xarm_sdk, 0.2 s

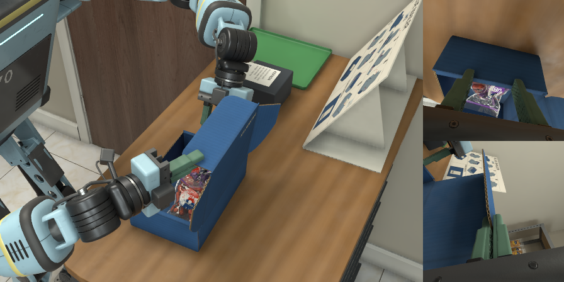R 619 -96 233, 42 91 -3, 6 0 100, 2. L 555 123 87, 0 -47 -88, 100 1 0, 54. Base. Camera 955 -709 923, -33 66 -68, 90 44 0
right.set_servo_cartesian([619.0, -96.4, 233.4, 91.5, -3.1, 155.3])
right.set_gripper_position(18)
left.set_servo_cartesian([554.7, 123.1, 86.5, -180.0, 28.2, 90.4])
left.set_gripper_position(418)
base.move(0.0, 0.0, 0.0)

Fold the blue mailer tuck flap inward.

right.set_servo_cartesian([611.5, -96.8, 244.6, 98.0, -17.7, 153.6])
right.set_gripper_position(0)
left.set_servo_cartesian([553.8, 122.5, 73.7, -179.5, 27.2, 90.3])
left.set_gripper_position(419)
base.move(-0.1, -0.1, 0.0)
